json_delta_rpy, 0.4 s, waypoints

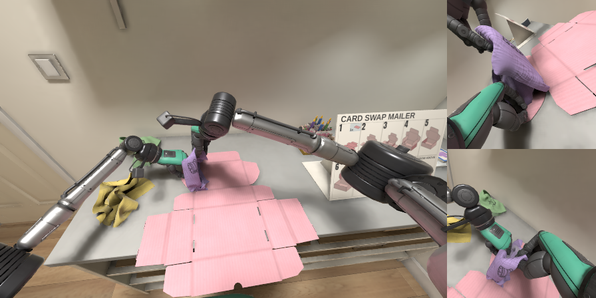R 507 35 161, -2 17 -99, 98 20 1, 0, tips 14 42 123, 22 51 126, 4 47 125, -12 47 121, -28 85 110. L 540 97 17, 4 -17 -98, -19 97 -18, 1, tips 15 -41 122, 21 -57 125, 5 -57 125, -13 -57 122, -28 -59 109. Base. Head -6 33. Camera 147 -10 490, 75 -8 -66, -10 -99 1

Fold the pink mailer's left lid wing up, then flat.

{"right": {"position": {"x": 2.2, "y": 0.7, "z": 6.6}, "rotation": {"roll": 0.0, "pitch": 0.1, "yaw": 0.0}, "thumb": {"thumb_x": 6.4, "thumb_y": 35.8, "thumb_z": -22.5}, "index": {"index_x": -3.3, "index_y": -24.7, "index_z": -13.2}, "middle": {"middle_x": 1.5, "middle_y": -11.4, "middle_z": -7.2}, "ring": {"ring_x": 0.0, "ring_y": 0.7, "ring_z": -0.1}, "little": {"little_x": 0.0, "little_y": 0.6, "little_z": 0.0}}, "left": {"position": {"x": -3.3, "y": 2.4, "z": -21.0}, "rotation": {"roll": 0.6, "pitch": 0.9, "yaw": -0.1}, "grip": 0.32, "thumb": {"thumb_x": 2.1, "thumb_y": 30.0, "thumb_z": 5.0}, "middle": {"middle_x": -1.0, "middle_y": 0.0, "middle_z": 0.0}, "ring": {"ring_x": 0.0, "ring_y": -0.1, "ring_z": 0.0}, "little": {"little_x": -0.6, "little_y": -0.4, "little_z": 0.0}}, "base": {"forward": 0.1, "left": 0.0, "turn_left": 0.0}, "head": {"pan": 0.1, "tilt": 0.0}}
